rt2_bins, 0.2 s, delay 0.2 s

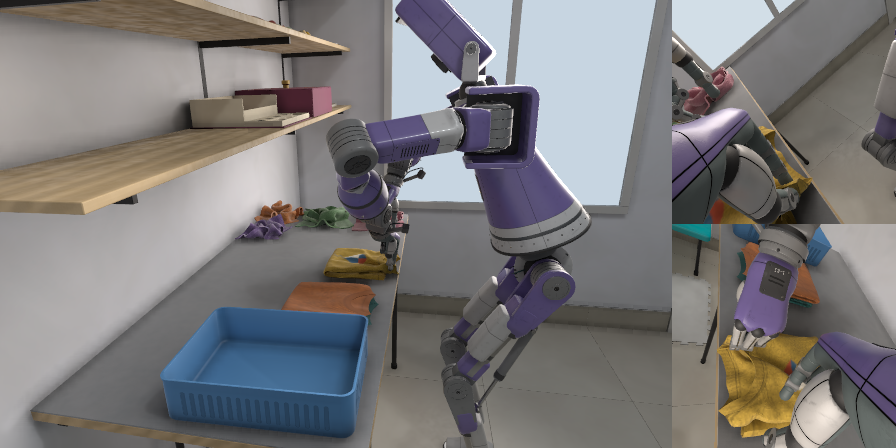R 302 -109 108, -8 -11 -99, 57 81 -13, 20, tips 15 23 125, 15 71 126, 6 43 74, -10 40 66. L 282 16 35, 0 0 -100, 18 98 -1, 0, tips 16 -38 123, 16 -54 124, 7 -45 63, -10 -43 55. Base. Camera 191 1211 569, 20 -93 -32, -98 -20 -3

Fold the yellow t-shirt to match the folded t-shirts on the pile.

0 128 128 128 128 128 128 203 128 128 128 128 128 128 128 128 128 128 128 128 131 132 129 125 128 128 255 128 128 128 128 128 128 128 128 128 128 128 128 128 128 128
